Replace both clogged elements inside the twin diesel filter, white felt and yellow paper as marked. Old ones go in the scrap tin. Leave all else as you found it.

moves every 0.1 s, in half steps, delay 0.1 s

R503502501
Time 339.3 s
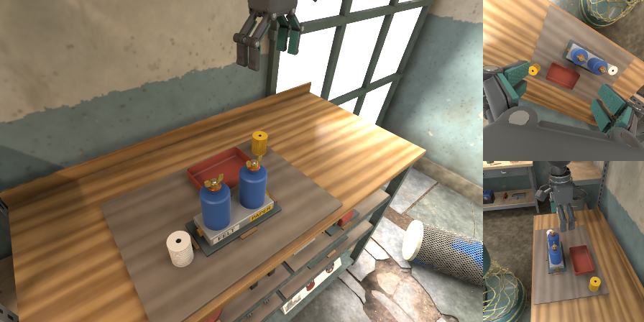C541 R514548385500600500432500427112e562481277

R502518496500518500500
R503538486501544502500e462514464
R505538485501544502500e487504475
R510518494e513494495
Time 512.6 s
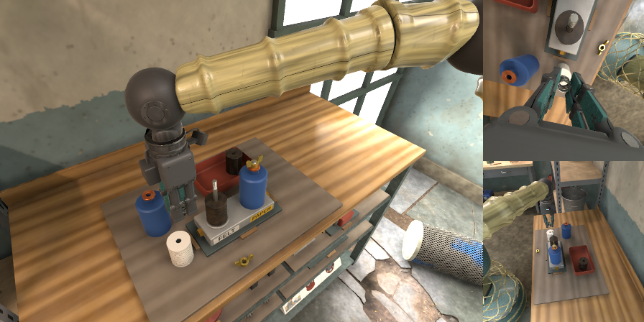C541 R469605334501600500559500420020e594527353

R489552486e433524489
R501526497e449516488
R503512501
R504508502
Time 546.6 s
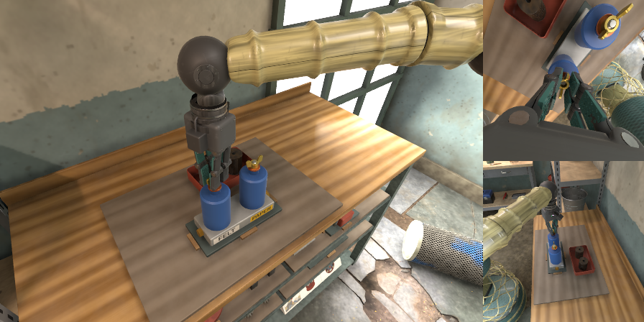C541 R486596352500600500584500446015e612533362

hold
hold
hold
R503506501
R503508501500504500500
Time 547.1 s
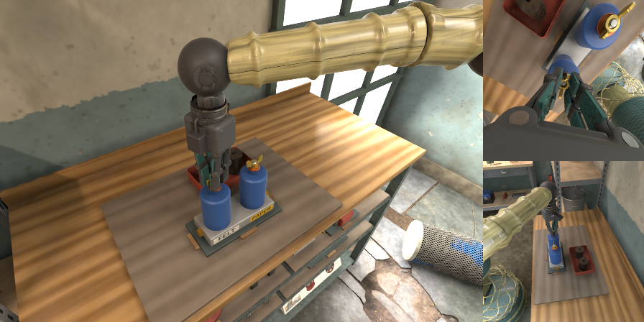C541 R486597352500600500584500446015e612533362

R503506501500524500500e451492485
R503504501500548500500
R503504501502576499500e450466467
R503504501501598497500
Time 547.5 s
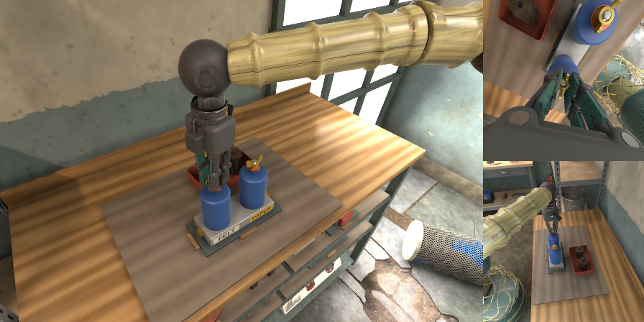C541 R486597351500600500573500432015e612531361

R503504501501610497500e446448448
R503504501501614497500
R503504501501616497500e442446441
R503502501501616497500
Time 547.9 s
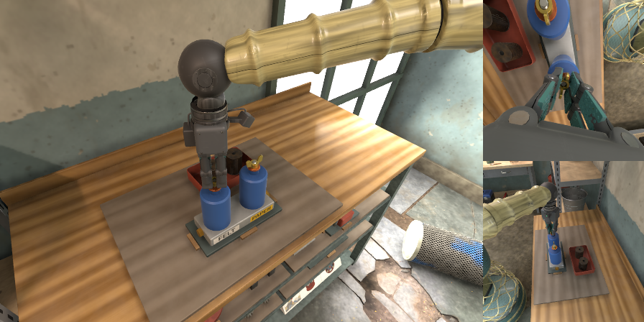C541 R486598351500600500503500400015e611521353

R503502501501614497500e438446435
R503502501502616499500
R503502501502616499500e432450424
R503500501501616497500
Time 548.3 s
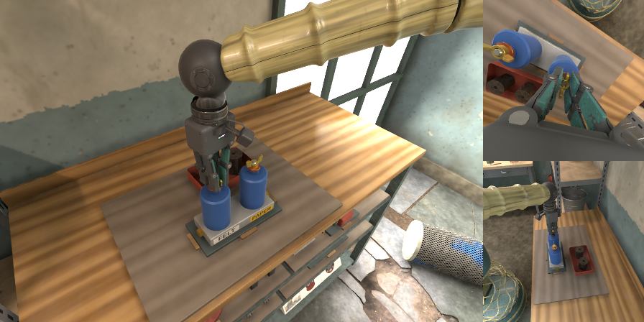C541 R486598351499600499426499433015e607509341

R503500501501614497500e426456418
R503500501501614497500
R503500501502616499500e421464410
R503498501502614499500
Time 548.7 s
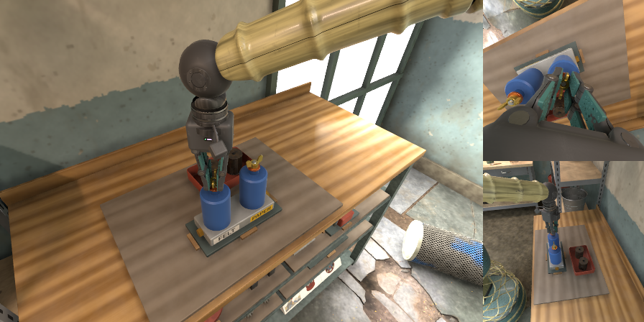C541 R486598351500600499401500513015e601498326

R504498502501596497500
R504498502501572497540e429488435
R504498502502522499540
R504498502502470499540
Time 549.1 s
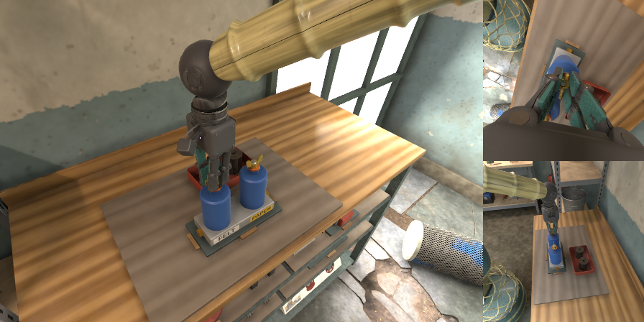C541 R486598351500600499434500575015e593492311

R503502501500424500529e487530545
R503504501500394500500
R504504502500384500500e500548574
R503502501498382501500
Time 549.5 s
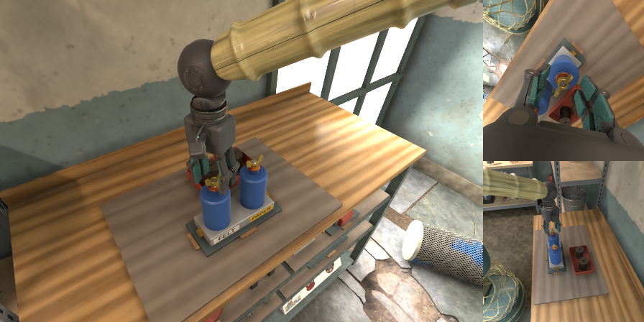C541 R486598351500600500407500536056e598495321

R501502502498382501500e490556569
R503504501498382501500
R503504501499382503500e482558560
R503502501499382503500
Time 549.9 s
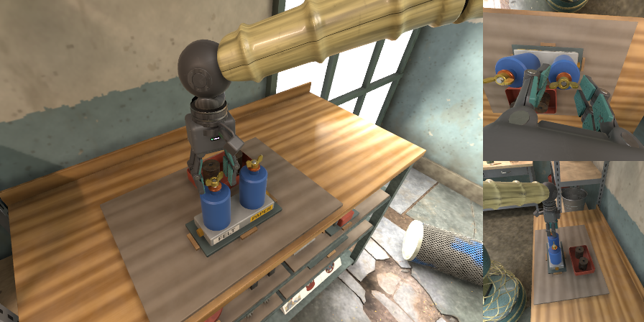C541 R486598351500600500413500450056e606506338

R503502501500384500500e471558550
R502502499500388500500
R502504499498388501500e463556540
R503504501498388501500
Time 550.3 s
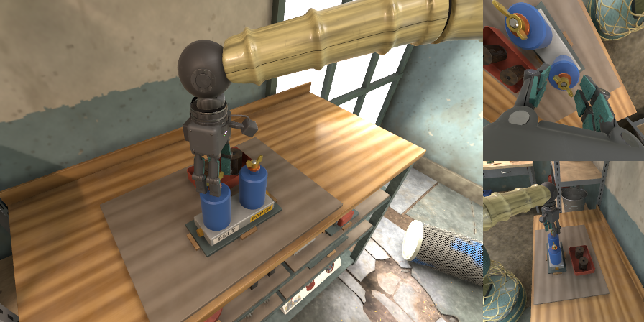C541 R486598351500600500482500402056e610518351

R503504501498400501500e461550528
R503502501501420502460
R503502501501466502460
R502500499500520500460e451492485
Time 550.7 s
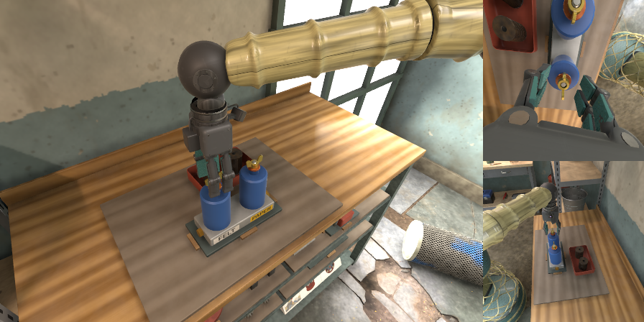C541 R486598352500600500553500415055e612528359

R502500499499566498470
R503502501499596498500e447454454
R503502501502612499500e447448446
R503500501502614499493
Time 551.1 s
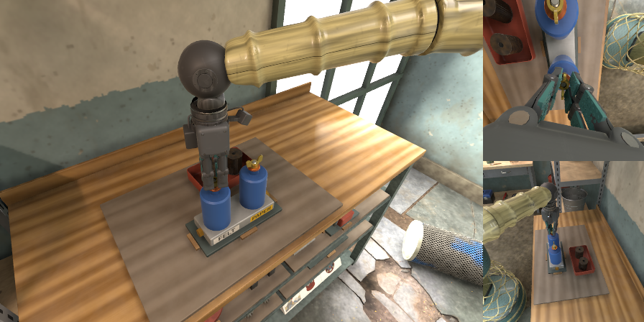C541 R486598351500600499516499401016e611523355

R503500501502614499500e442446437
R503500501502616499500
R503500501501618497500e434446428
R504498502501618497500
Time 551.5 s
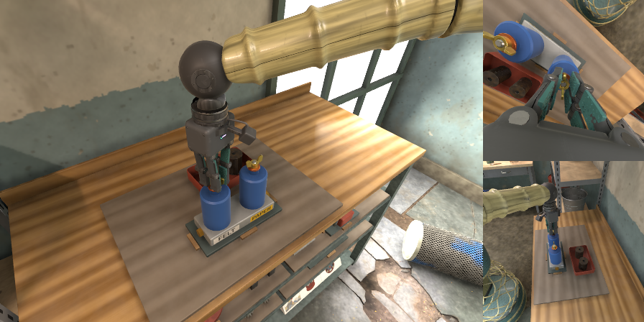C541 R486598351499600500435499424016e609511344

R504498502501618497500e428452417
R504498502501618497500
R504498502501620497500e420458408
R504496502502620496500
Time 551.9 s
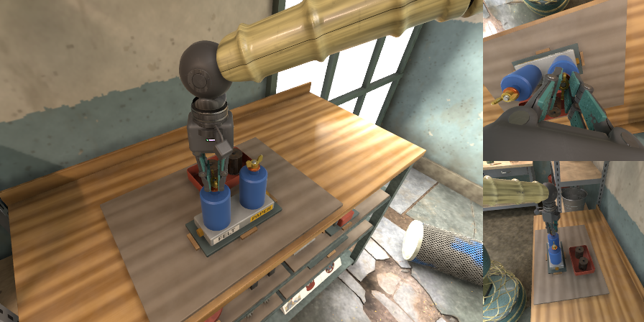C541 R486598351499600499400499502016e603500329

R504496502502606496500e419472411
R504496502502588499500
R504496502502558499500
R504494502502526499500
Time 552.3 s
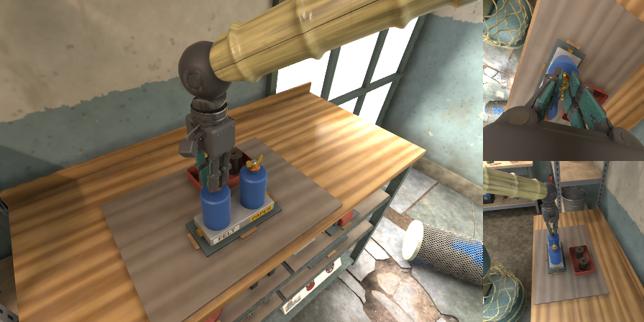C541 R486599351500600499431500572016e594492313

hold
hold
R504502500500500500500 B500500500
hold
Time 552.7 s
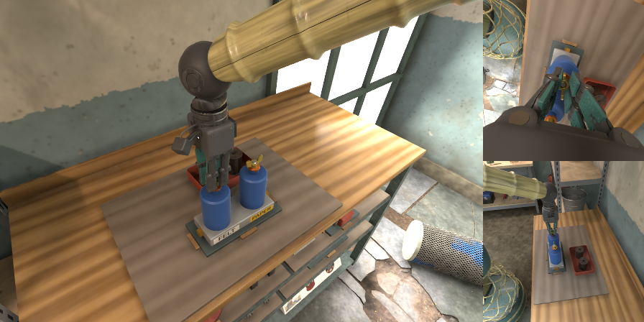C541 R486599351500600500440500580016e592491310

hold
hold
R503502498500500500500
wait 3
R504500500500494500540
R504498500500474500500
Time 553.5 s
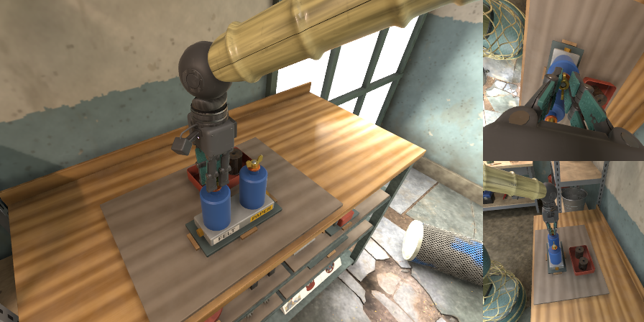C541 R486599351500600500441500580016e592491310

R504496500500448500500
R504500502500418500500e493532551
R504502502500394500500
R504504502498384501500e498548575
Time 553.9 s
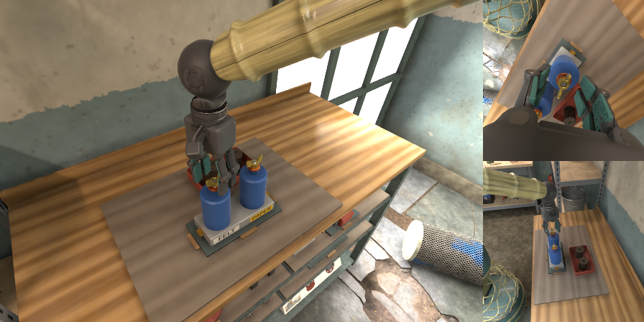C541 R486598351500600500410500544056e597494317

R503502501498382501500
R501502502498382501500e490556569
R503504501500382500500e485560565
R503504501501382502500
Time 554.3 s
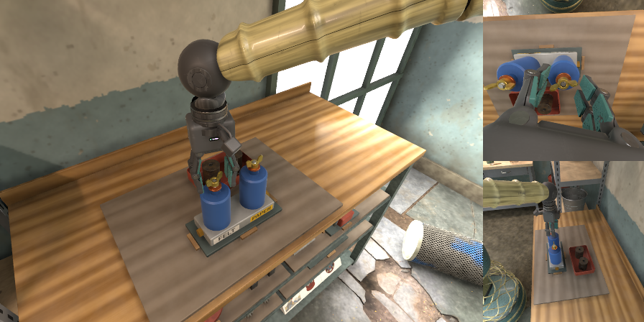C541 R486598351500600500409500458056e605504334

R503502501499384503500e476558554
R502502499498386501500
R503504501498386501500e465558544
R503504501500388500500
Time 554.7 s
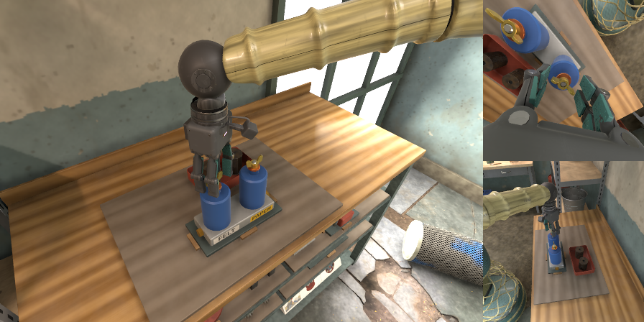C541 R486598351500600500474500403056e610515348

R503502501500390500500e460554535
R502502499498402501500
R501504502498424501460
R503502501500472500460e455514499
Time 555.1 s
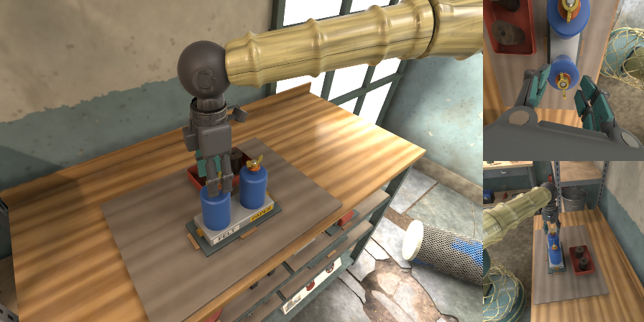C541 R486598351500600500548500412056e611527358

R502500499500524500460
R502500499500570500477e452468466
R503500501502598499500
R503500501502612499500e447446446
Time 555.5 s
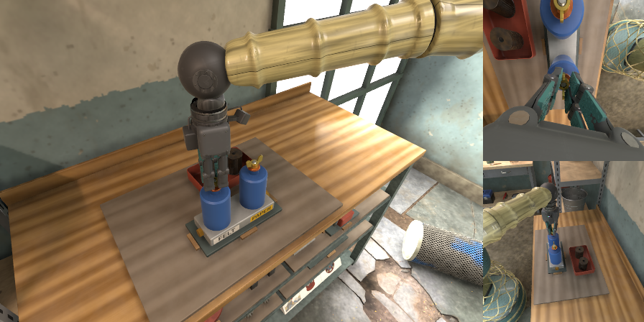C541 R486598351500600500524500403016e611526357

R503498501502614499493
R503498501502614499500e442446437
R503498501502616499500
R503498501501618497500e434446425
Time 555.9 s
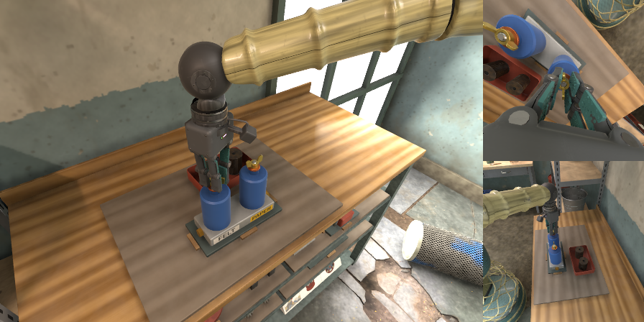C541 R486598351500600500442500418015e609514347

R503498501501620497500
R503496501501618497500e428450417
R504496500501618497500
R504496500501618497500e423458409
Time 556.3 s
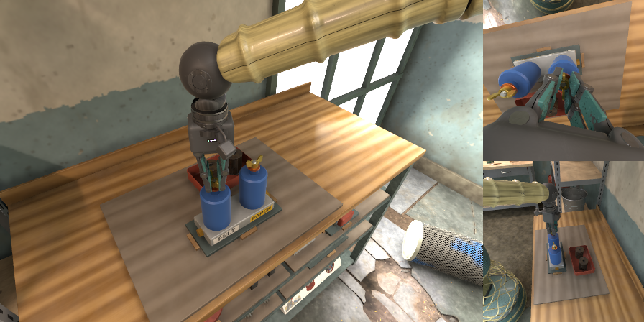C541 R486599351500600499400500493015e604502333

R503496498501618497500
R503494501501606497500e420474413
R503494501501586497540
R503494501502540499500
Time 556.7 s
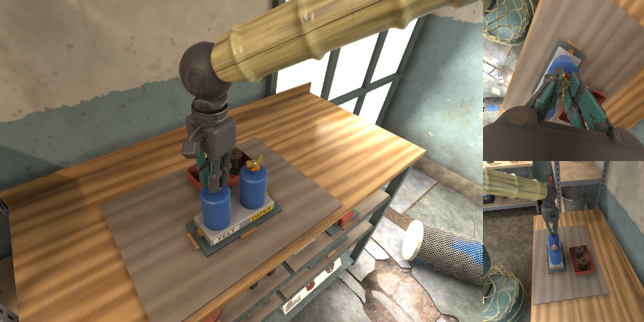C541 R486599351500600500427500569015e596493316

R504496500502484499500
R504504500500436500500e485528541
R504506502498402501500
R505504504498386501500e497548574
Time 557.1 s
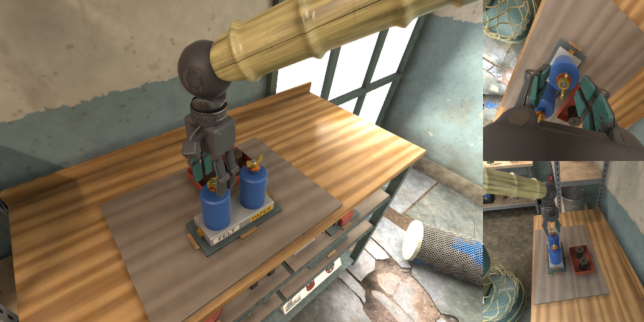C541 R486598351500600500415500552056e596493316

R503502501500382500500e495552573
R500502500500382500500
R503504501498382501500e484556563
R503504501498384501500e483560561
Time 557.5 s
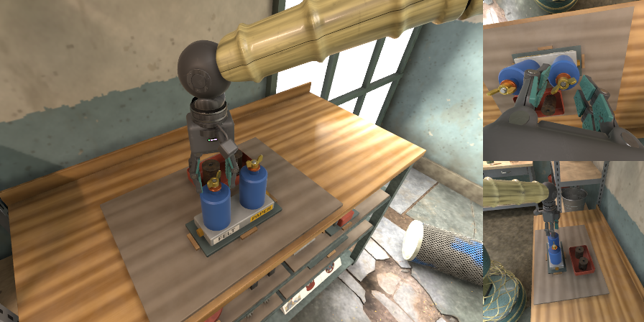C541 R486598351500600500406500466056e604503333

R504502502499384503500
R503502501499384503500e473558549
R503502501500386500500e469558546
R503504501500386500500
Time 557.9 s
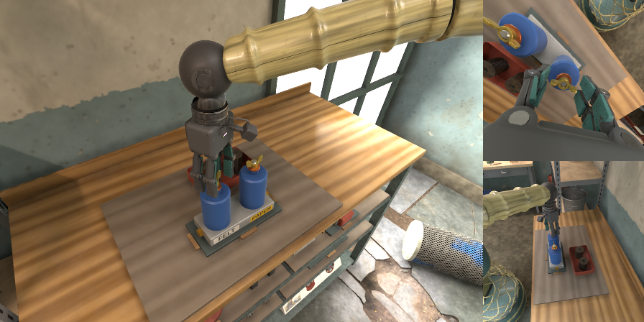C541 R486598351500600500466500406056e610515348

R501504502498386501500e462554534
R502502499498396501500e460552531
R503502501501414502500
R503502501501452502460
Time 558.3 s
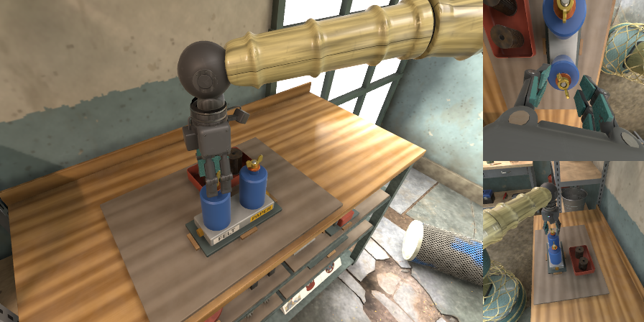C541 R486598352500600500544500410056e611527358

R503502498500504500460e452500489
R502500499500552500460e451478473
R502500499500588500472
R503500501499608498500e446448448
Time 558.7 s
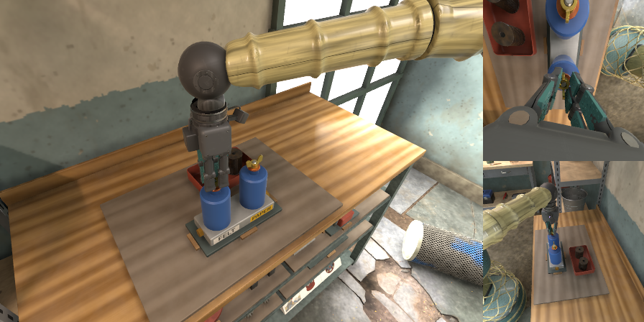C541 R486598351500600500532500405016e612527358

R503500501501614497500e445450447
R503500501502614499500
R503500501502616499500e440444434
R503498501501618497500
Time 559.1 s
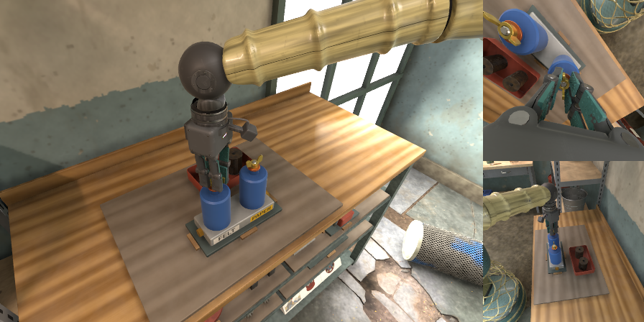C541 R486598351500600500450500413016e610516349

R503498501501618497500e433446423
R504498500502618499500
R504498500502618499500e427454416
R504498500501620497500
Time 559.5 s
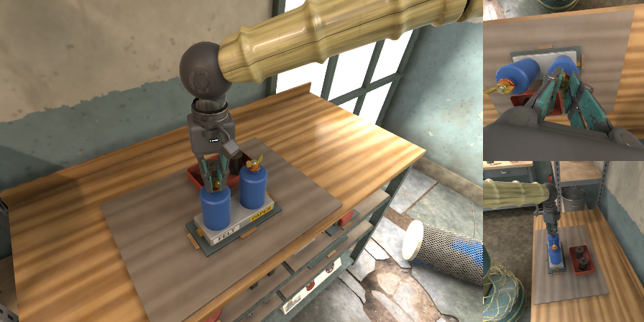C541 R486599351499600500401499484015e605504335

R504496500501618497500e418462409
R503496498501612497500
R503496501501594497500e423478420
R503496501501568497500
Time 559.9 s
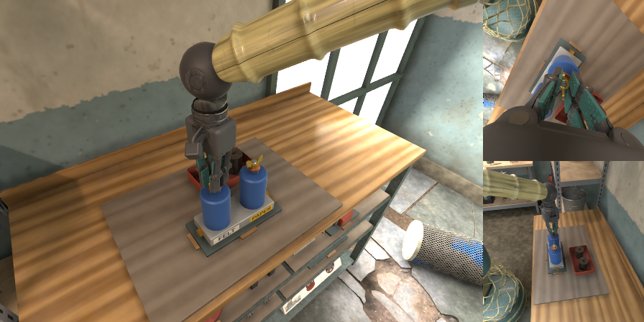C541 R486599351500600500423500564015e597494318

R503496501500534500500
R504496500500510500500
hold
hold
R504496500500476500540
